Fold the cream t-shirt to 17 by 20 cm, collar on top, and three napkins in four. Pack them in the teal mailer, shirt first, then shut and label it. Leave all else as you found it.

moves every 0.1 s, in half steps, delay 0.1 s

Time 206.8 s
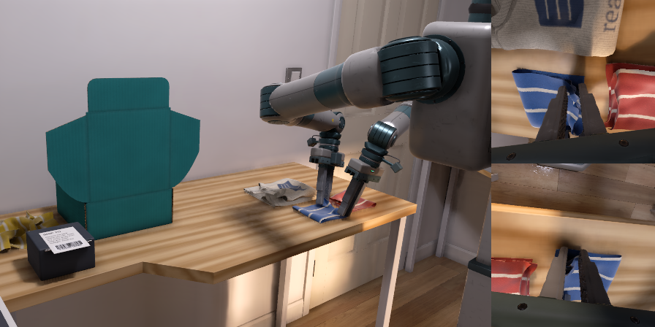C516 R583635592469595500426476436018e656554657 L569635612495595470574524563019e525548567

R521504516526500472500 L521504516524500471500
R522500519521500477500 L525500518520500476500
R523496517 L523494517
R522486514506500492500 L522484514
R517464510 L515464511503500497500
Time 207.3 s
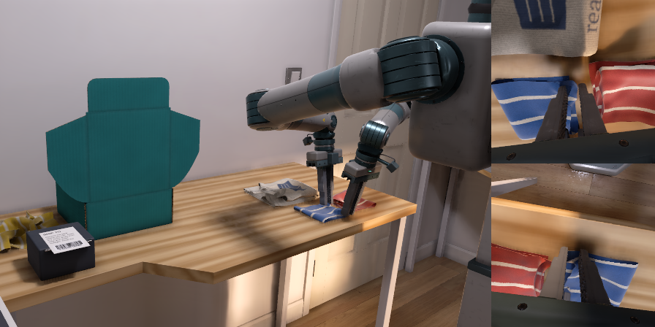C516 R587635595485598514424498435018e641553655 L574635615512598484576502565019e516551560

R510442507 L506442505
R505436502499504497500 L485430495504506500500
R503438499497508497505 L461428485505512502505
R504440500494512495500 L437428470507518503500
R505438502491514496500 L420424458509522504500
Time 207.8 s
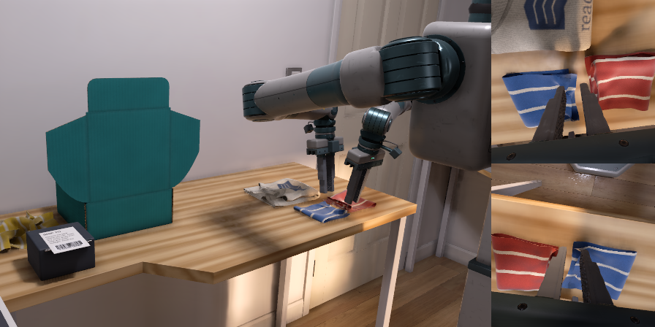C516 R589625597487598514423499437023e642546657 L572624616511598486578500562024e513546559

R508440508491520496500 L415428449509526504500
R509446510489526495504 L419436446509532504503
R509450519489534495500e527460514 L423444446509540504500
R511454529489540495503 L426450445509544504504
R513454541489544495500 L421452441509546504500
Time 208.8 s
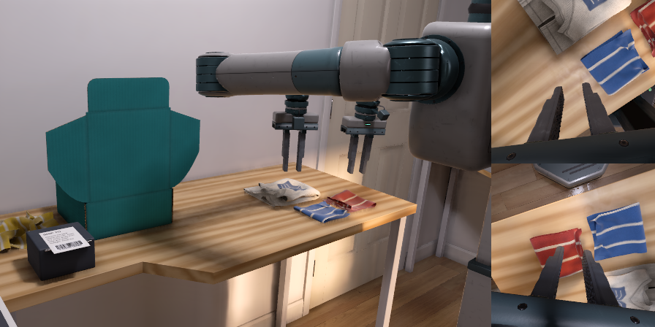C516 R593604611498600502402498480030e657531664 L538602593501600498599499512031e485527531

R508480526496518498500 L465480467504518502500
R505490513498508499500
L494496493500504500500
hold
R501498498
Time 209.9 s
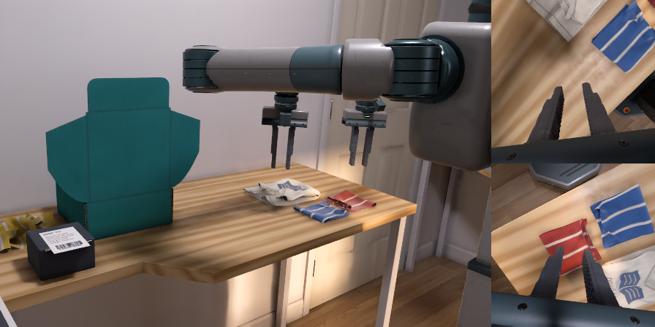C516 R596601616499600500400499492030e665528665 L530598585500600500600500492031e479524519

R526486511501512498500 L461488445500548500500
R527486512500512500500 L458488446500550500500
R527486514500512500500 L458488446500550500500
R527486514500512500500 L459488444500550500500
R527486514500512500500 L459488444500548500500
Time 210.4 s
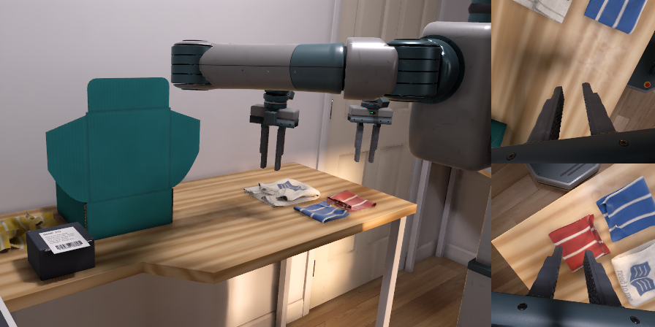C516 R601598619499600500400499500034e672526665 L521596575500600500591500459035e474521506

R527486512500512500500 L459488444498548499500
R527486512501512498500 L459486444498548499500
R527488512501512498500 L459486444499550502500
R527488514501512498500 L459486444499550502500
R527486514500512500500 L459488444500550500500e495486432
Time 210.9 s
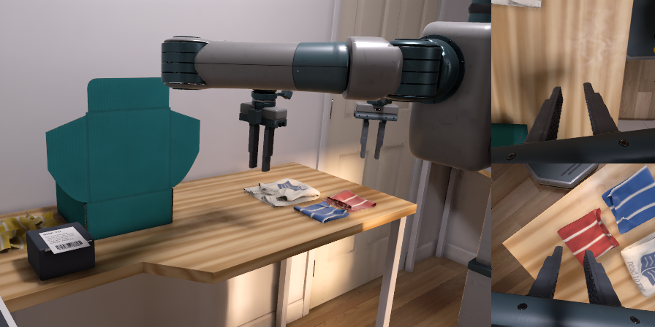C516 R606596622500600500400500509034e679524665 L513594564500600500572500431035e472519491

R528486515500510500500 L459488444498548499500e495486428
R527486514500510500500 L459488444500548500500e499488429
R527486512500512500500 L459488444500548500500e501490430
R527486512500512500500 L459488444500550500500
R527486514500512500500 L459488444499550502500
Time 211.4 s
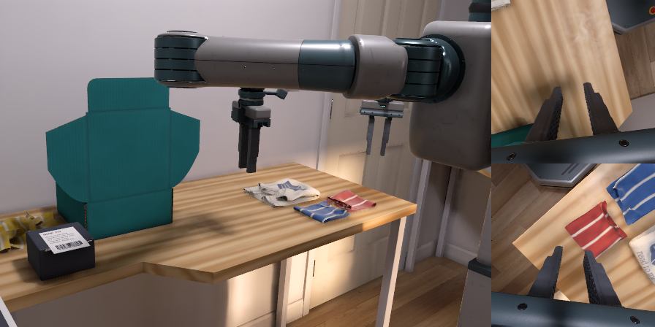C516 R611593625500600500401500516034e686522664 L504591553500600500544500410035e471516476

R527486514500512500500 L459488444497550501500
R527486514501512498500e528486495 L461488445497550501500
R529486513501512498500e531486494 L461488445498548499500
R527488512501512498500e533486495 L459488444500548500500
R527488512500512500500 L459488444500548500500
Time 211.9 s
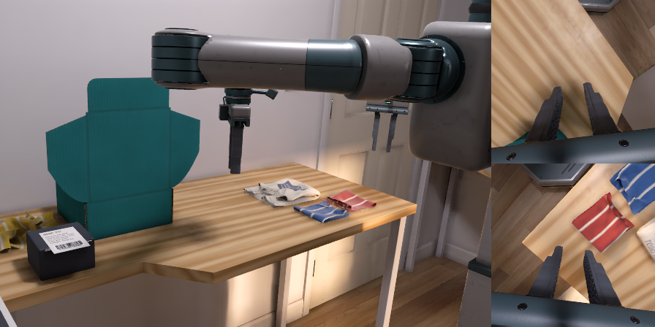C516 R616591628500600500403500525034e693520662 L496589542500600500511500401035e472515462

R527486514502512501500 L459488444500550500500
R525486513502510501500 L464488449500546500500
R521488512500508500500 L470490458499536502500
R515492507 L480492471499524502500
R509496504 L489494484499514502500
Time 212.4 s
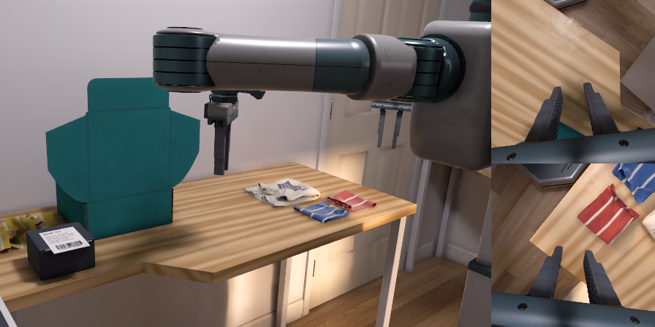C516 R621588631500600500405500532034e700518661 L488587532500600500480500402035e475514449

hold
hold
L501498498500500500500
hold
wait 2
R503500499
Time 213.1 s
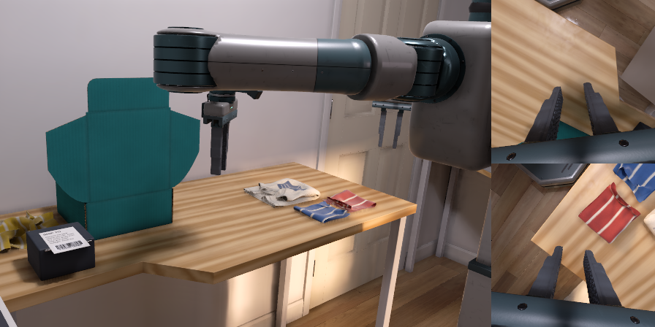C516 R622588631500600500405500532034e702518660 L487587531500600500476500403035e476514447

R504500500 L503498499
hold
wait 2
L503498499
B500505500
B500515500
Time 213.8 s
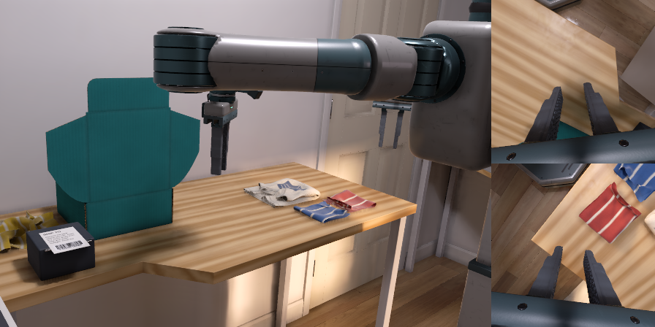C516 R622588631500600500405500532034e702518660 L487587531500600500476500403035e476514447

B500527500
B500537500
B500545500
B500553500
R501498498 B500559500
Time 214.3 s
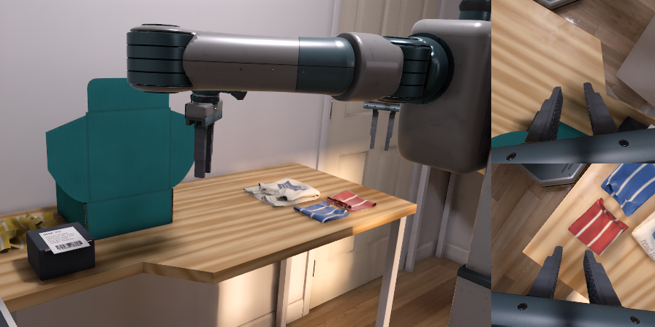C516 R610588621500600500405500532034e690518650 L476587521500600500476500403035e464514436

B500564500
B500566500
B500567500
B500566500
B500564500
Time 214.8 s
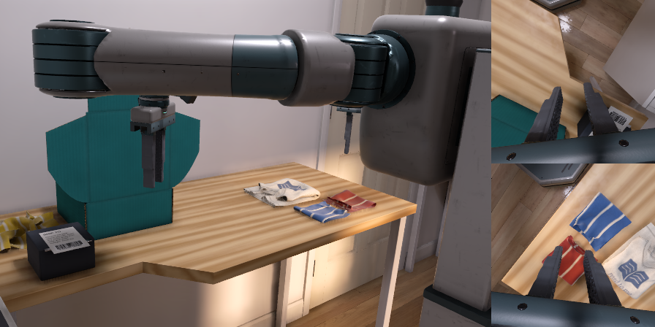C516 R584588599500600500405500532034e664518627 L450587498500600500476500403035e438514414

B500559500
B500553500
B500545500
B500536500
B500526500
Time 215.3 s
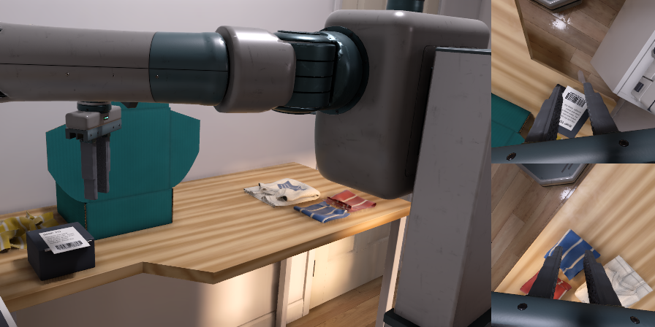C516 R561588578500600500405500532034e642518607 L426587478500600500476500403035e415514394

B500516500
B502507500
B508508500
B518516500
B528526499
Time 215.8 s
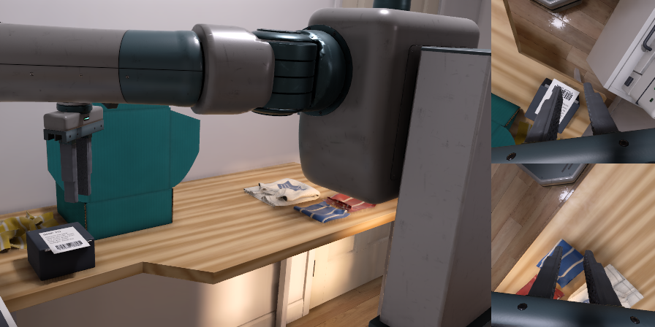C516 R555588574500600500405500532034e634518602 L420586473499600500476500403035e408514390

B536534499
B541539500
B543540500
B540537500
B534531500
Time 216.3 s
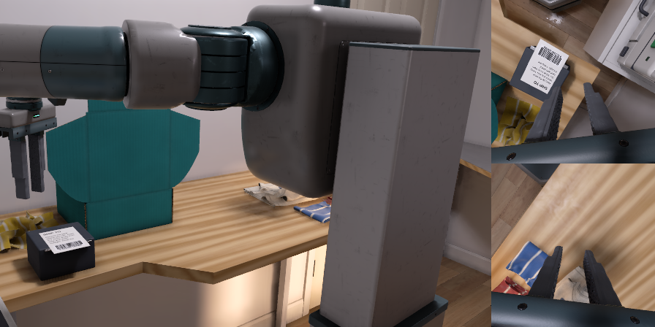C516 R527588577500600500405500532034e608518605 L392588476500600500476500403035e382514393

B525523500
B514513500
hold
hold
hold
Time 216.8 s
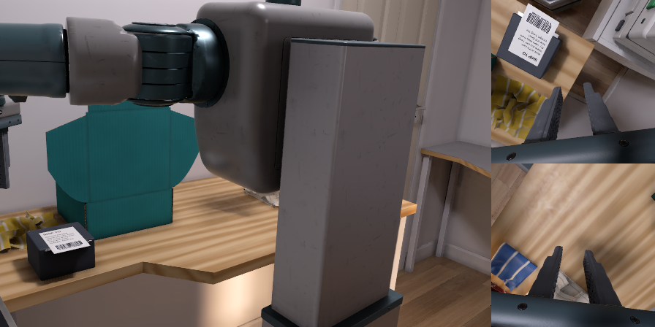C516 R512588578501600500405501532034e593518607 L377587478500600500476500403035e366514394

hold
hold
hold
hold
hold
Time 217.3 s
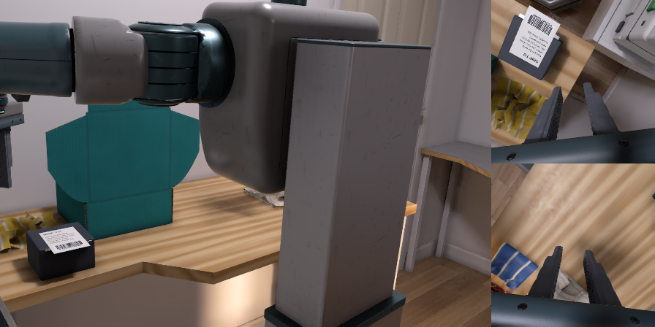C516 R512588579500600500405500532034e593518607 L378587478500600500476500403035e366514394

hold
hold
hold
hold
L478506510500510500500
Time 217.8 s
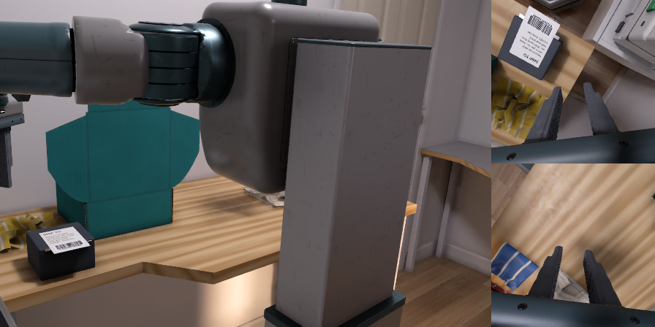C516 R513588579500600500405500532034e593518607 L378587478500600500476500403035e366514394

L455516522500518500500
L429528541500528500500
L416540555500534500500
L413546568502534501500
L414550580501532503500
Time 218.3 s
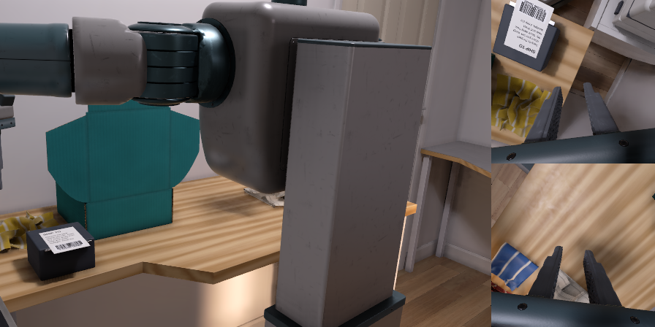C516 R513588578500600500405500532034e593518607 L369591483501600499463500407035e365516399

L418552586503526503500e484518589
L422554590503520503500e486516599
L428556593504516506500e491524599
L432556594504514506500e495528605
L434562593504514506500
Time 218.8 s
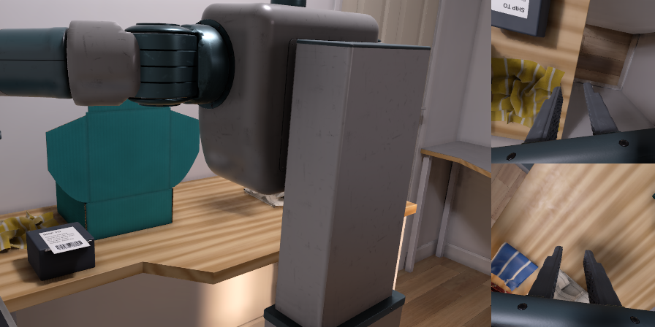C516 R513588579500600500405500532034e593518607 L352602501500600500447500415035e362520417

L434564593504514506500
L440570591503514503500
L442574590503512503500
L447580588504512502500
L454582583504510502500
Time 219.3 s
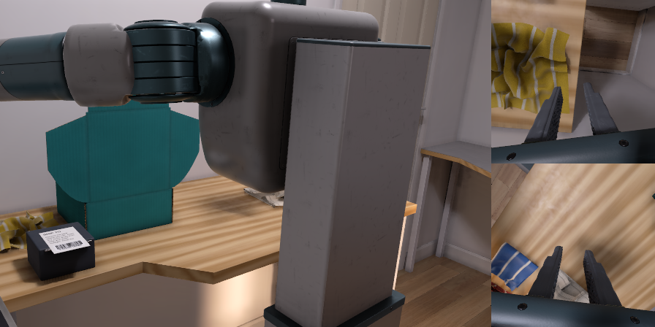C516 R513588579500600500405500532034e593518607 L339616519499600502439501420035e363527438

L467574569504508502500
L480560550503506503500
L489538530
L496518514501502503500
hold
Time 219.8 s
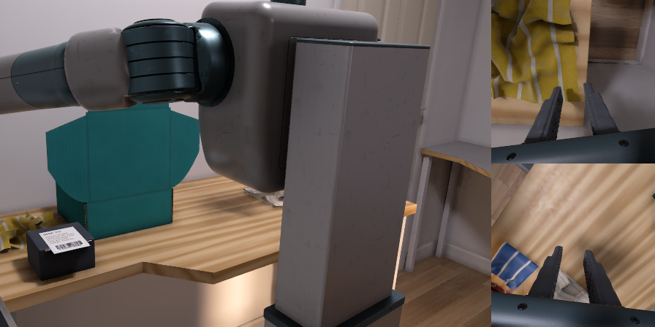C516 R513588579500600500405500532034e593518607 L332630533499600503435502424035e368537457

hold
hold
hold
L498512505498504499500
L496526514497508497500
L496534514497508497500
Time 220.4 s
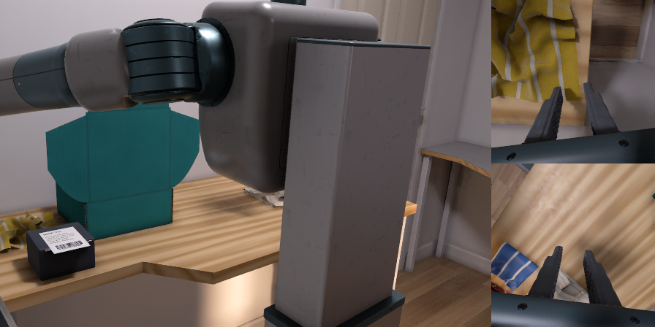C516 R513588579500600500405500532034e593518607 L331631534498600503434501425035e369538458

L500534509
L499526502
L501520498
hold
hold
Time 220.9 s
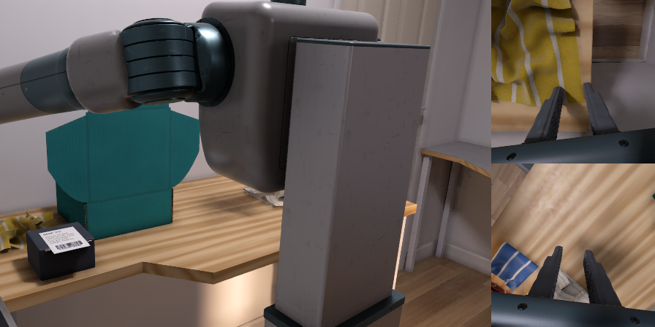C516 R513588579500600500405500532034e593518607 L331637536500600502432502427035e372542465

hold
hold
L503504497500500500496
L503504499499500502493
L503504499
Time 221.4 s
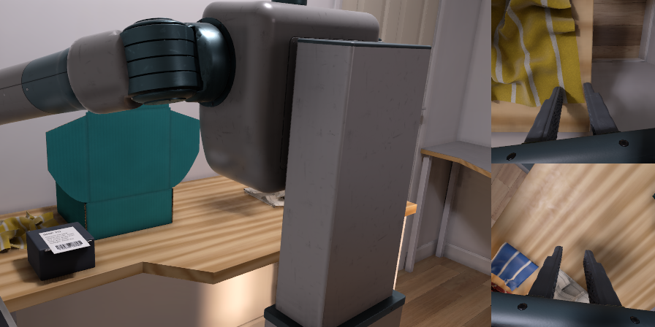C516 R513588579500600500405500532034e593518607 L331637536500600502432502427031e372542465

L503504499499500502495
L504504500
L505506498500500500497
L504506500
L505506498500500500497
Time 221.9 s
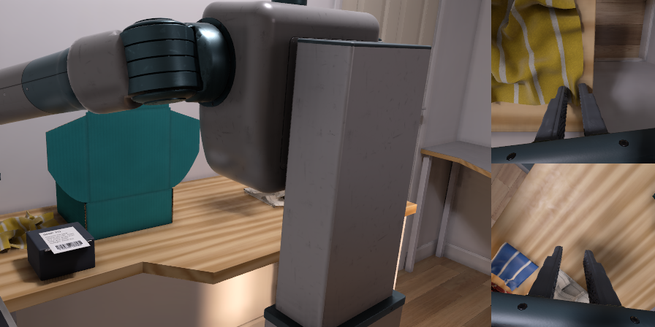C516 R513588579500600500405500532034e593518607 L331637536500600502432502427020e372542465

L504506500
L504506500498500499497
hold
L504506500500500500497
hold
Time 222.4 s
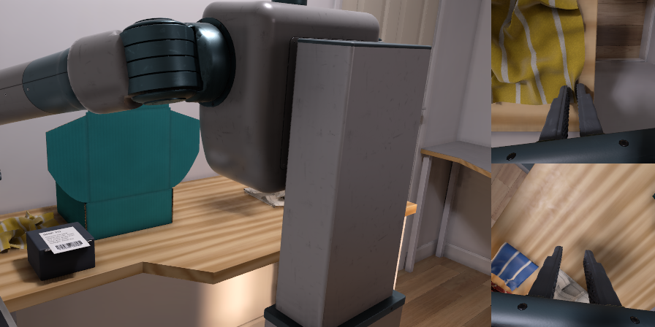C516 R513588579500600500405500532034e593518607 L331637537500600502432502427013e373542466

L505506498499500502495
L506506501499500502495
L508506501
hold
hold
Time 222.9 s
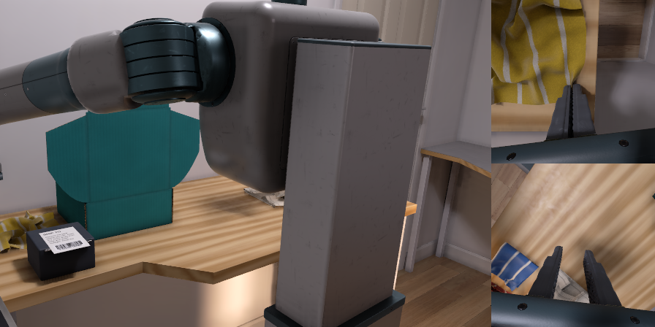C516 R513588579500600500405500532034e593518607 L332637537500600502432501427003e373542466

hold
hold
L511478496500498500500
L517448492498494499500
L522410490498490499500
L528384486498488499500
